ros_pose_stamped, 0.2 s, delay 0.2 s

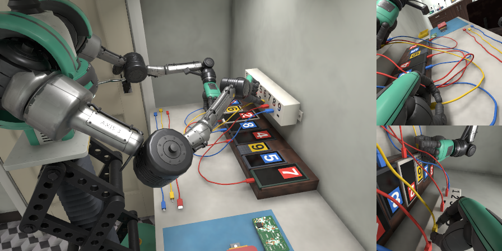R 631 24 1017, 82 3 -57, -1 100 4, 2, tips 17 36 124, 16 60 126, 7 45 63, -10 43 56, -22 42 51. L 500 221 886, -22 -18 -96, -9 98 -16, 0, tips 18 -38 106, 20 -52 109, 7 -45 64, -10 -43 57, -22 -42 52. Base. Camera 209 -687 1418, 18 83 -52, 97 -25 -6
right_pose: {position: {x: 0.6307, y: 0.0242, z: 1.0173}, orientation: {x: 0.006, y: 0.887, z: 0.021, w: 0.461}}
right_gripper: {position: 0.0017}
right_thumb: {thumb_x: 0.0170, thumb_y: 0.0358, thumb_z: 0.1237}
right_index: {index_x: 0.0158, index_y: 0.0596, index_z: 0.1256}
right_middle: {middle_x: 0.0070, middle_y: 0.0454, middle_z: 0.0630}
right_ring: {ring_x: -0.0102, ring_y: 0.0432, ring_z: 0.0560}
right_little: {little_x: -0.0217, little_y: 0.0420, little_z: 0.0509}
left_pose: {position: {x: 0.4995, y: 0.2209, z: 0.8860}, orientation: {x: 0.036, y: -0.989, z: 0.085, w: 0.113}}
left_gripper: {position: 0.0000}
left_thumb: {thumb_x: 0.0175, thumb_y: -0.0383, thumb_z: 0.1063}
left_index: {index_x: 0.0198, index_y: -0.0524, index_z: 0.1086}
left_middle: {middle_x: 0.0068, middle_y: -0.0452, middle_z: 0.0638}
left_ring: {ring_x: -0.0098, ring_y: -0.0426, ring_z: 0.0568}
left_little: {little_x: -0.0221, little_y: -0.0417, little_z: 0.0516}
base: {forward: 0.0000, left: 0.0000, turn_left: 0.000}

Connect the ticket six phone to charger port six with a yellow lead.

right_pose: {position: {x: 0.6379, y: 0.0218, z: 1.0151}, orientation: {x: 0.008, y: 0.887, z: 0.020, w: 0.462}}
right_gripper: {position: 0.0000}
right_thumb: {thumb_x: 0.0192, thumb_y: 0.0698, thumb_z: 0.1067}
right_index: {index_x: 0.0229, index_y: 0.0244, index_z: 0.1065}
right_middle: {middle_x: 0.0069, middle_y: 0.0455, middle_z: 0.0629}
right_ring: {ring_x: -0.0099, ring_y: 0.0434, ring_z: 0.0564}
right_little: {little_x: -0.0213, little_y: 0.0421, little_z: 0.0508}
left_pose: {position: {x: 0.5014, y: 0.2170, z: 0.8753}, orientation: {x: 0.036, y: -0.989, z: 0.086, w: 0.116}}
left_thumb: {thumb_x: 0.0186, thumb_y: -0.0448, thumb_z: 0.1030}
left_index: {index_x: 0.0209, index_y: -0.0456, index_z: 0.1043}
left_middle: {middle_x: 0.0068, middle_y: -0.0452, middle_z: 0.0637}
left_ring: {ring_x: -0.0099, ring_y: -0.0426, ring_z: 0.0573}
left_little: {little_x: -0.0218, little_y: -0.0417, little_z: 0.0515}
base: {forward: 0.0001, left: 0.0000, turn_left: 0.000}
